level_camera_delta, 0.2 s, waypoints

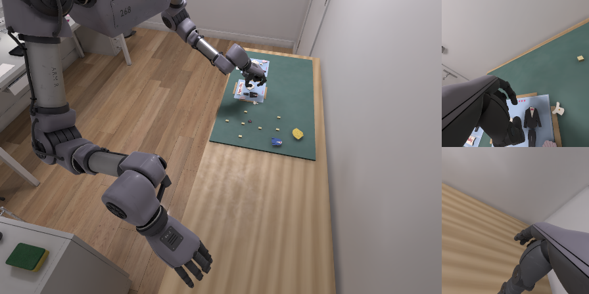R -64 614 161, 0 100 0, 84 0 -54, 96, tips 15 -12 123, 26 105 124, 5 106 125, -16 106 122, -40 102 103. L 190 771 989, 1 100 7, -94 3 -35, 12, tips 15 -27 108, 23 -65 110, 5 -44 74, -11 -40 66, -27 -38 59. Base. Camera 1654, 2 79 61, 100 -3 0

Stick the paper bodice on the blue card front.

R500500500t500500500 L502511465508545503500t500500500i500500500m500500500r500500500l500500500 B500500500
